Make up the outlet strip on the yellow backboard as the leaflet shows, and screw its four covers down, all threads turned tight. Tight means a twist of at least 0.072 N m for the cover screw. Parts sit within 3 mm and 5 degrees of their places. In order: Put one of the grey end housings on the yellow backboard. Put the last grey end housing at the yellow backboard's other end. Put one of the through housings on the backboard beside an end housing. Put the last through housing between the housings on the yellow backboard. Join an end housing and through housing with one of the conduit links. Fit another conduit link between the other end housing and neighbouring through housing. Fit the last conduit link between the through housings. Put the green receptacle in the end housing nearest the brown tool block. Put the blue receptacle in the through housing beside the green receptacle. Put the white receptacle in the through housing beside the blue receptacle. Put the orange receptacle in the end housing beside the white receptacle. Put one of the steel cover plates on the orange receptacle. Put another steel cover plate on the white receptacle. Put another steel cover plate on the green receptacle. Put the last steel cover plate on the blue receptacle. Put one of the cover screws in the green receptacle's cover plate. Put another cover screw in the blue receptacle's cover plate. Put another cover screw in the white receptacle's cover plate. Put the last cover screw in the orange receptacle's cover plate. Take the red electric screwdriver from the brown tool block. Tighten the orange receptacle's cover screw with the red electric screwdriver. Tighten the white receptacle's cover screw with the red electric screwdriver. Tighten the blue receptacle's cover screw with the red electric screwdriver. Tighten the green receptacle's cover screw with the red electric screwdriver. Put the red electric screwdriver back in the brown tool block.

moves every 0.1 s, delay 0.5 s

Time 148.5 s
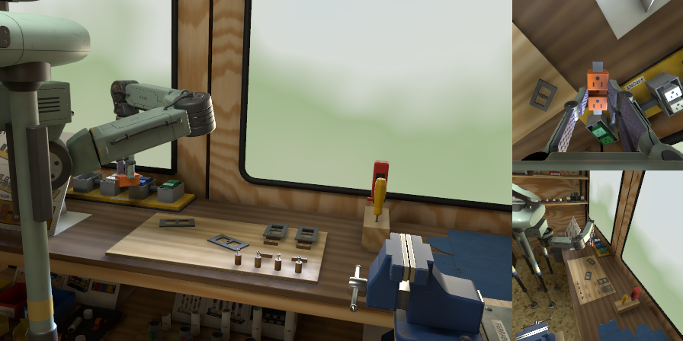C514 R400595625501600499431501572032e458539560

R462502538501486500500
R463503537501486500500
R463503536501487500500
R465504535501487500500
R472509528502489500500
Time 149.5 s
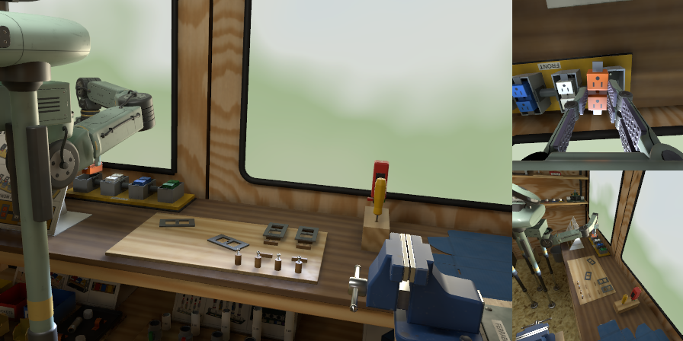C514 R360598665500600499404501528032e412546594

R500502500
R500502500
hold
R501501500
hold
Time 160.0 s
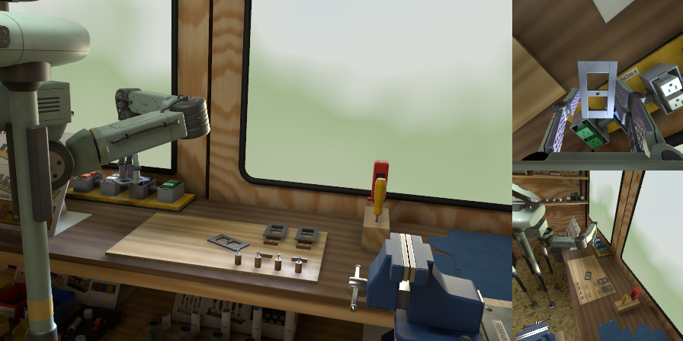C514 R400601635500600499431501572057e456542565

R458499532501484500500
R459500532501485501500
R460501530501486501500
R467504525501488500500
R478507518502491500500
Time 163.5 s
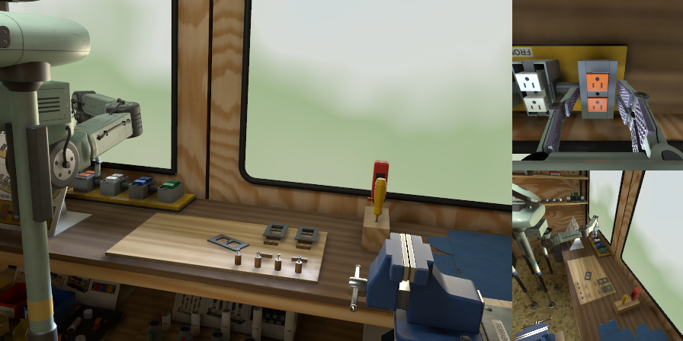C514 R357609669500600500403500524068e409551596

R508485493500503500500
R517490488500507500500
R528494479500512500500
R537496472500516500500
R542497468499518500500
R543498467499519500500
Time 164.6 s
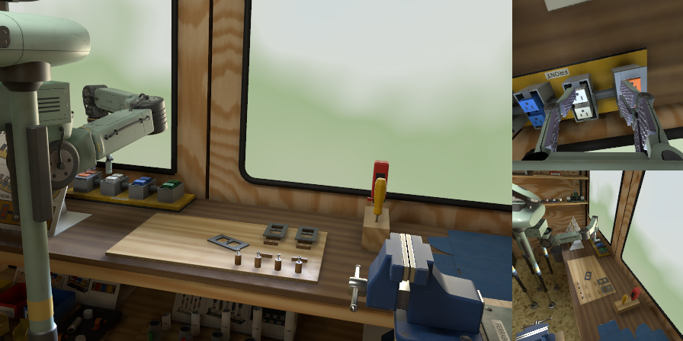C514 R375602654500600501414500550072e436545583

R543498467499519500500
R544499467499519500500
R544500467499519500500
R543500467499519500500
R543500468499518500500
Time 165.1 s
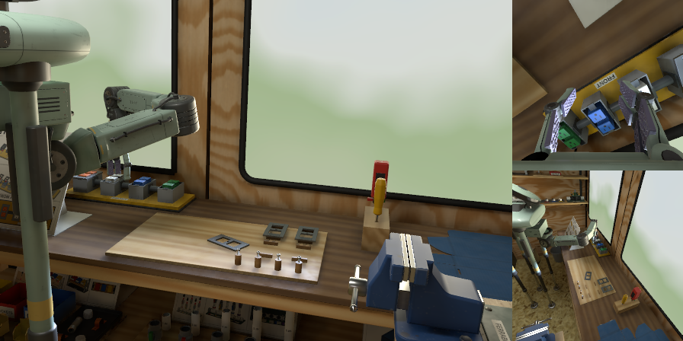C514 R398601636500600501436500577072e457541563

R544501467499519500500
R543502467499519500500
R543503467499519500500
R544503467499519500500
R543503467500518500500
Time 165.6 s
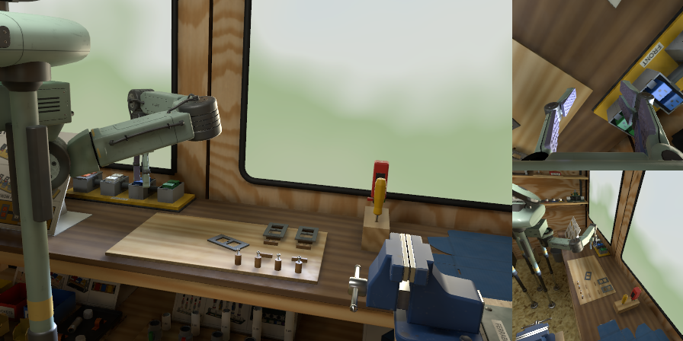C514 R419601619500600501464499593072e468540543

R543504467500518500500
R543504467499519500500
R543504467499519500500
R543505467499519499500
R543505467499519499500
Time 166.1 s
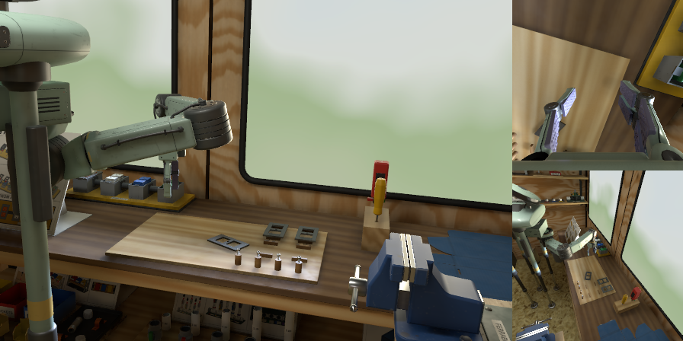C514 R444602599500600500502500600072e476540510

R544504467500519500500
R541504469500517500500
R536505472499516499500
R527507479499512499500
R516510489500507500500
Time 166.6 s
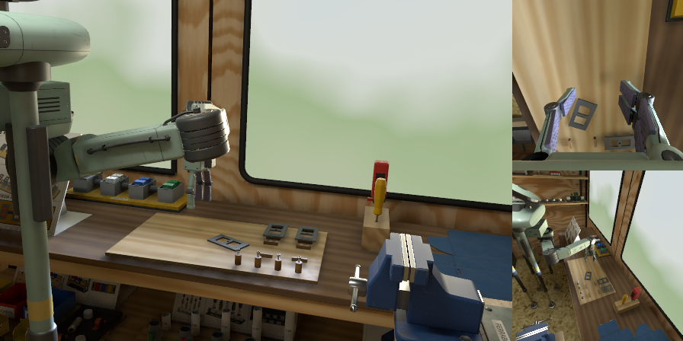C514 R467604580500600500537500593072e473541487

R507512495
R502510499
R500505500
R500502500
R500501500
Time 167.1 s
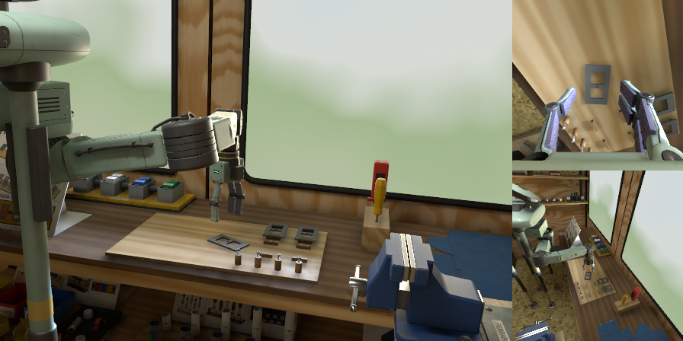C514 R486607565500600500562500579072e470543476

hold
hold
R499508500
R499516499500501500500
R500522499
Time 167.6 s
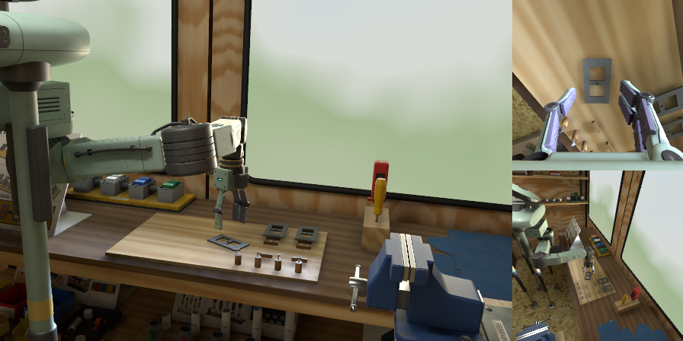C514 R487611564500600500562500578072e470545475

R500524500e502514499
R500521500e502514499
R500515500
R500507500
hold
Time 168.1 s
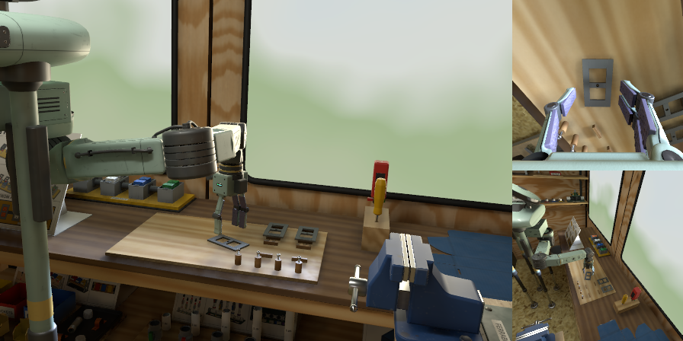C514 R486617564500600500563500577072e471548475

hold
R500500500500500500476
hold
hold
hold
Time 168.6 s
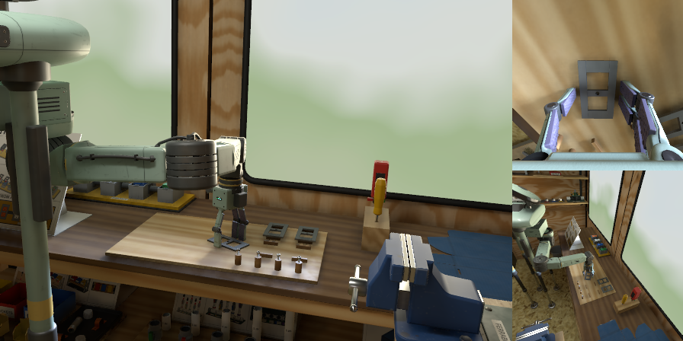C514 R486624564500600500563500578072e471552475

hold
hold
hold
hold
hold
hold
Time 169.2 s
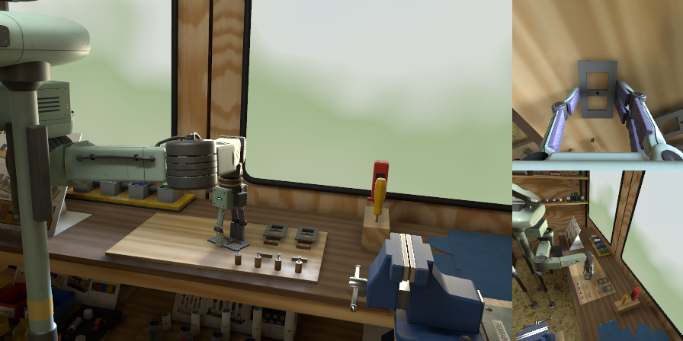C514 R486623564500600500563500578058e471552475

R500494499
R500486499
R500477500
R500472500
R500476500
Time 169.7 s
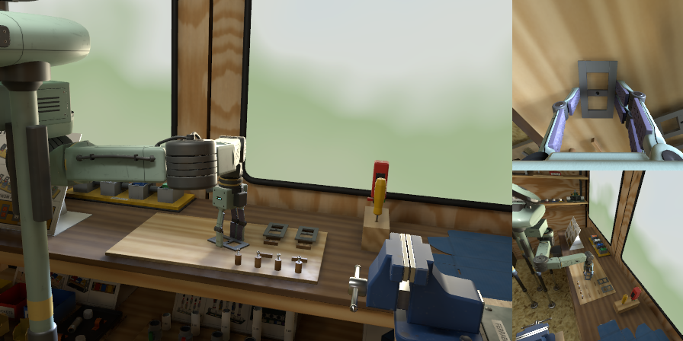C514 R486623564500600500563500578057e471552475

R500485501
R500494501
R500498500
hold
hold
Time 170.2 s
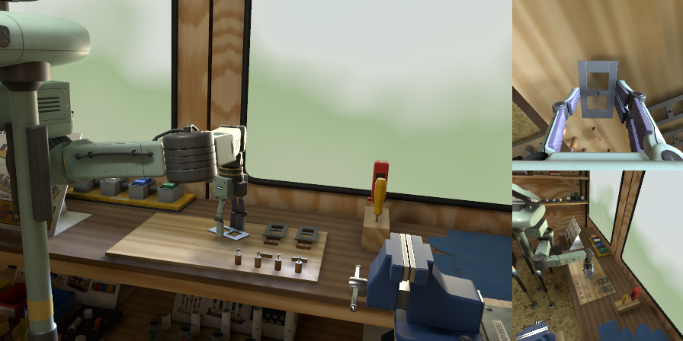C514 R487613564500600500563500578057e470546475

R495499506500502500500
R487498512500504500500
R477497521500507499500
R468497529500509500500
R463496533500511500500
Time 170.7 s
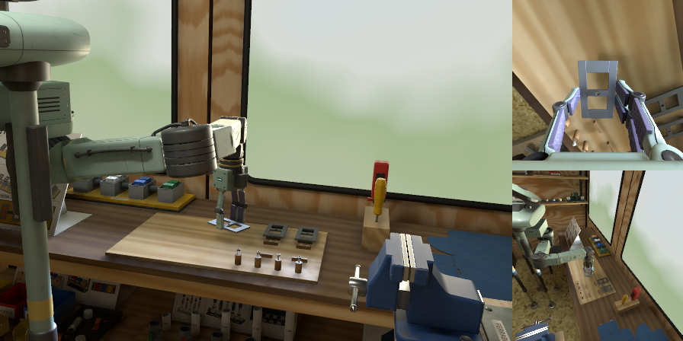C514 R486611564500600500563500578057e470545475

R462496534500512500500
R461496535500512500500
R461496536501512501500
R462496535501511501500
R462496534500511500500
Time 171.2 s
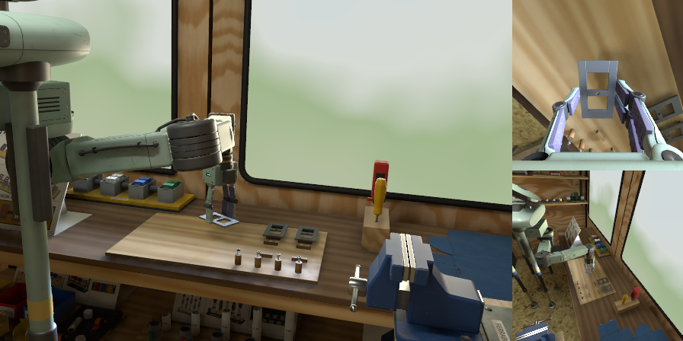C514 R475609575500600500572500570057e473542486

R461496535500512500500
R461496535501512500500
R462496534501511500500
R462496534501511500500
R462496534500512500500
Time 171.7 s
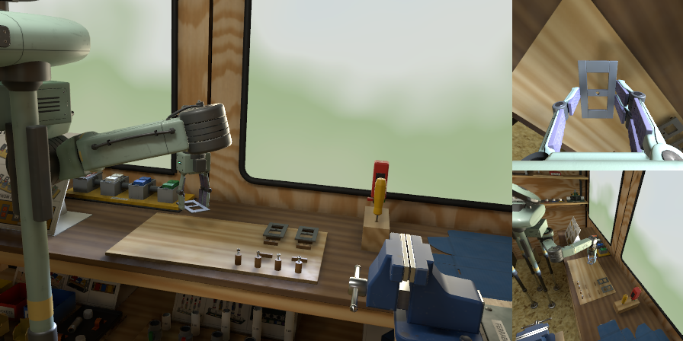C514 R455607594500600500586500552057e475538509

R462495535500512500500
R461495536501512500500
R462496535501511500500
R461496535501511500500
R461496535501512500500
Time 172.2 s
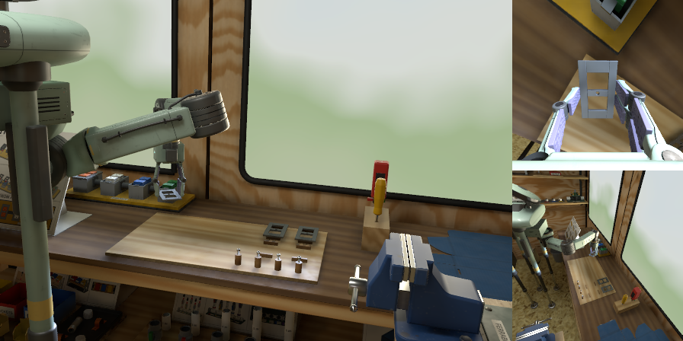C514 R434605614500600500595500532057e470534535

R462496534501512500500
R461495535501511500500
R461496535501511500500
R461496535501512500500
R464496533501511500500
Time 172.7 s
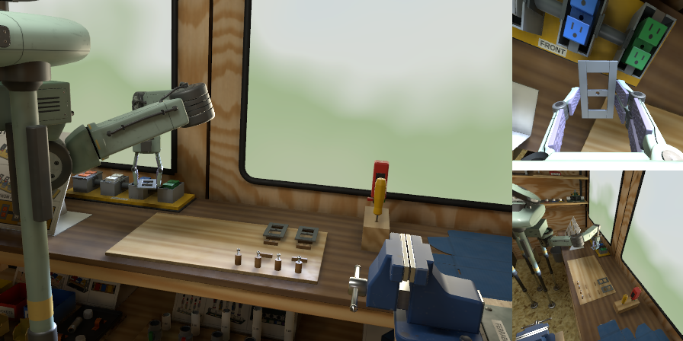C514 R413603634500600499600500510057e457533559

R465497531501510500500
R472501525501508500500
R482506517501506500500
R492510508
R498510503
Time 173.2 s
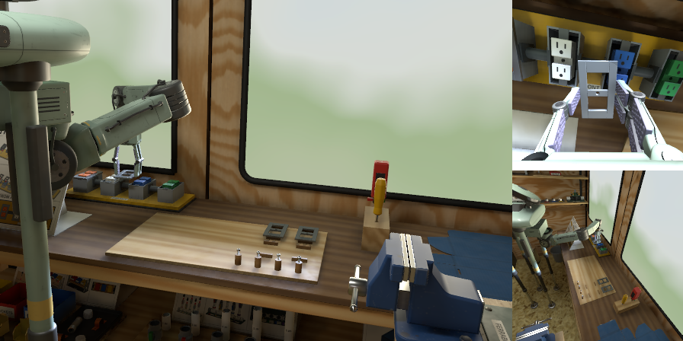C514 R393601653500600499599500487057e438534579

R500507500
R500504500
R501503500
hold
hold
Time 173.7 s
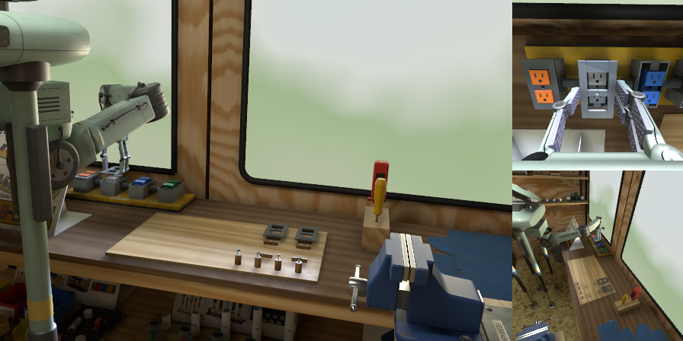C514 R382603663500600500597500476057e428538586

hold
hold
hold
hold
hold
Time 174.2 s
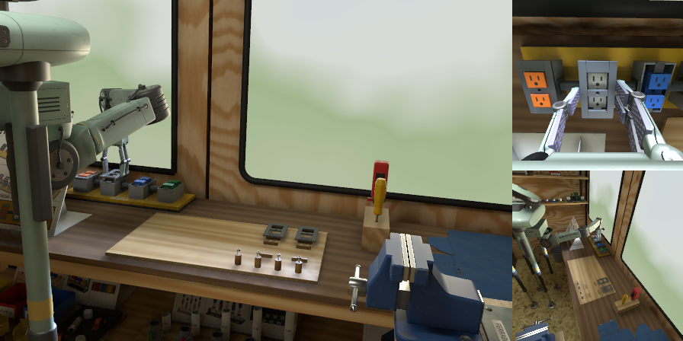C514 R383605663500600500597500477057e429538586

hold
R499501499500501500500
R499503498
R500504498
R500504499
R500505500
R500505500
R500505500
R500504500
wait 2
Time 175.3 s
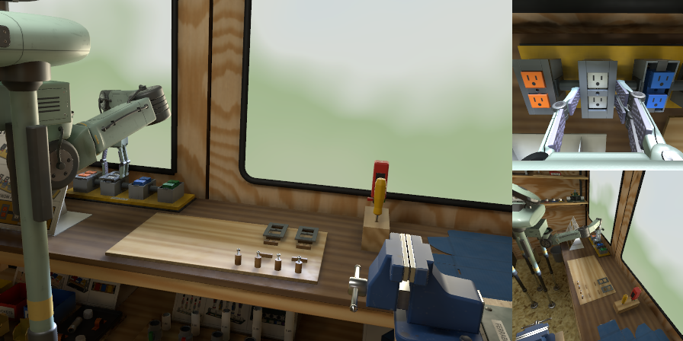C514 R382607663500600500597500476057e429539586

hold
R500500500500500500512
hold
hold
hold
hold
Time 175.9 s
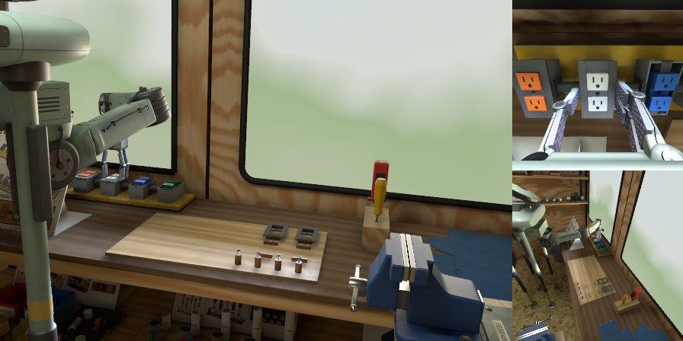C514 R382609663500600500597500476057e429540586

hold
R500492500
R502485499500500500503
R510486495
R520492491
R533496485
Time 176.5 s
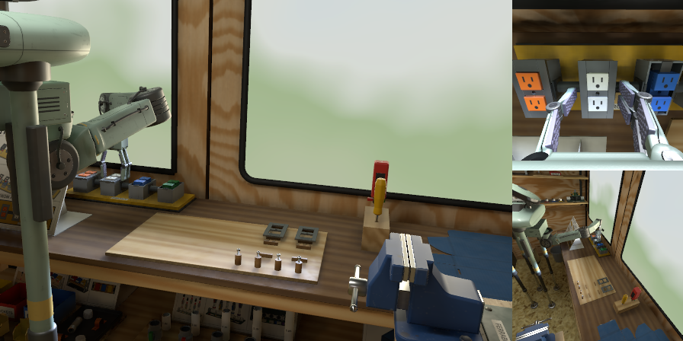C514 R382609663500600500597500476069e429540586

R543498479
R548500477
R549501477499499500500
R549501477
R549500476
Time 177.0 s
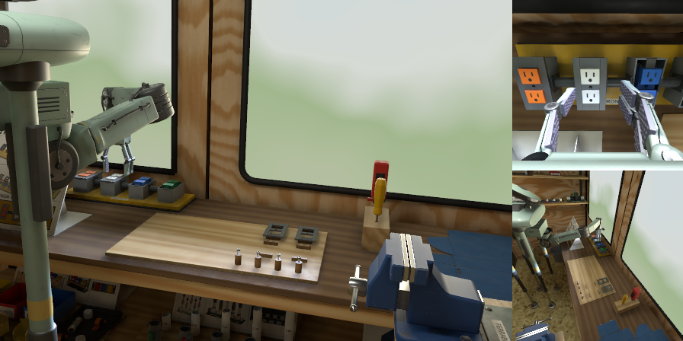C514 R388603660500600501597500476072e436536580

R548500477
R549500477
R549500477
R550500476
R548500476
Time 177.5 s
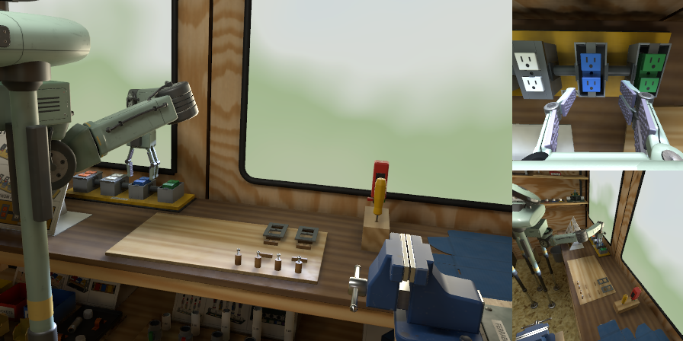C514 R414603646500600501597500477072e454534563

R550500476
R549500477
R549501477500499500500
R548501477
R548500477
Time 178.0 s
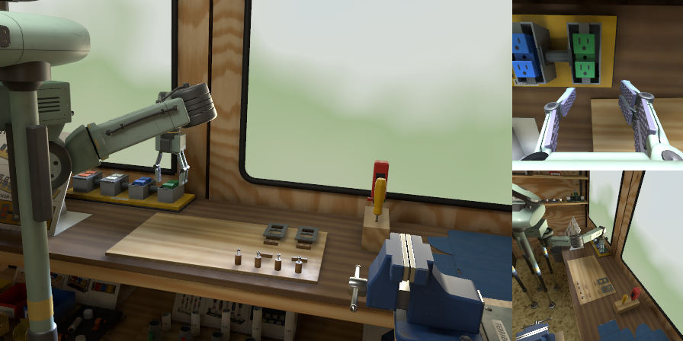C514 R440603633500600500597500477072e466533544

R548500477
R548500477
R549500476
R549500476
R550501476
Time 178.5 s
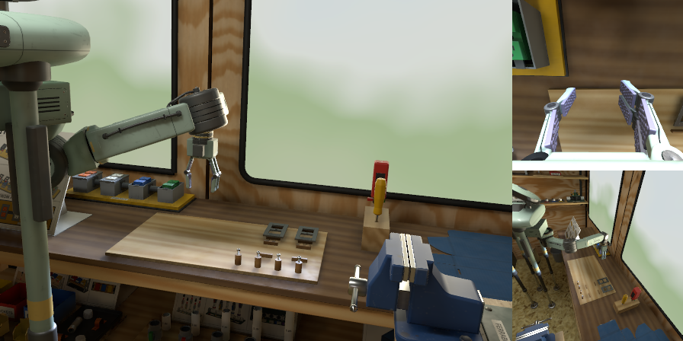C514 R467603619500600501598500478072e472535527

R548501477
R549500477
R549500477500499500500
R549500476
R550500476
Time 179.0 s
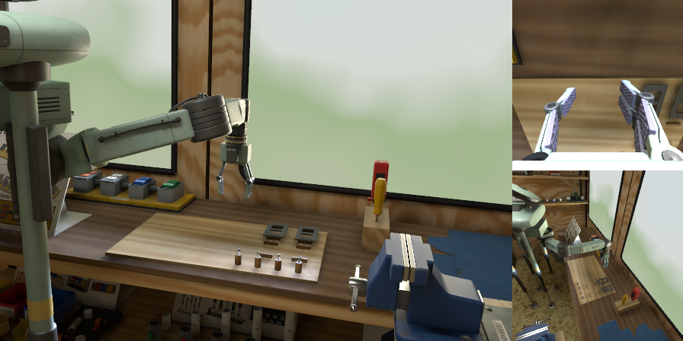C514 R493603606500600500597500478072e475537516

R549500477
R546501478
R541502481
R533504485
R519509492
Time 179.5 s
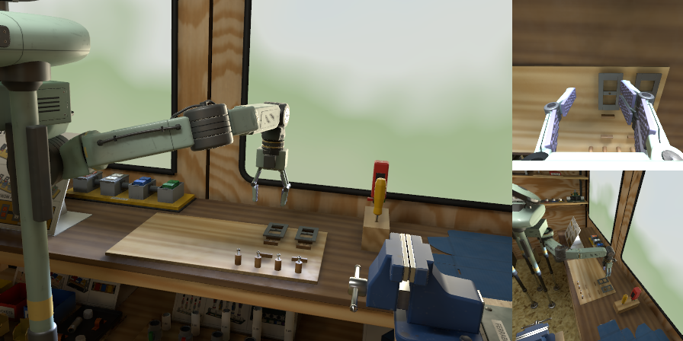C514 R520603592499600501598501479072e476542513

R508512497
R502510500
R500505501
R500502501
hold
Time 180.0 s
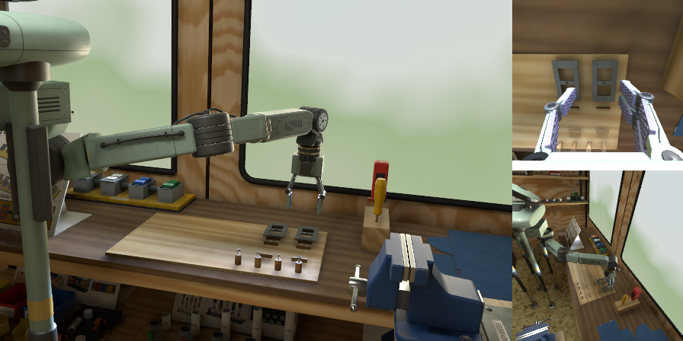C514 R541605581499600501598501479072e476546518

R500501500
hold
hold
hold
R499507499500499499500
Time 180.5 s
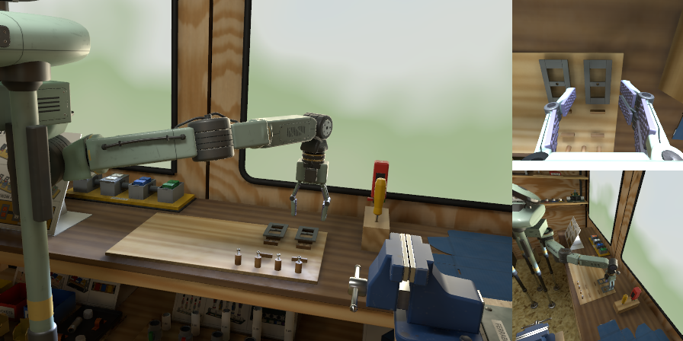C514 R542608580500600500598500479072e477548518

R499515498
R500522498499500500500
R500524499
R500521500
R500515499
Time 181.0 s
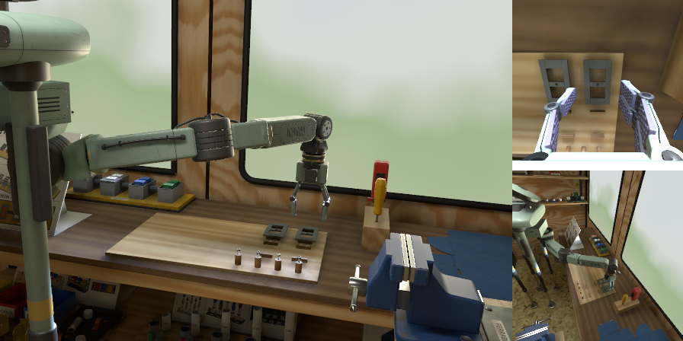C514 R542610580500600500598500479072e477548517

R500508499
R500502500
hold
R500499500500500500476
hold
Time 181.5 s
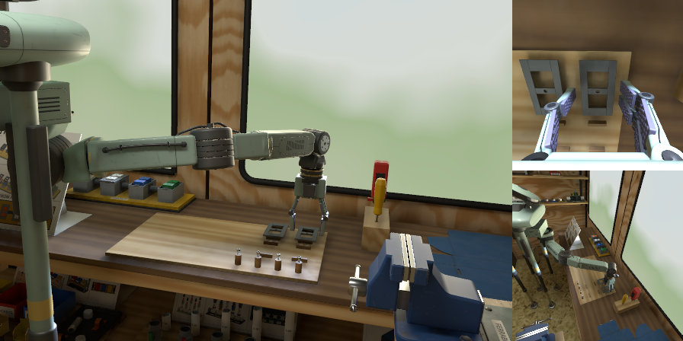C514 R542621580500600499598500479072e477553517

hold
hold
hold
hold
hold
hold
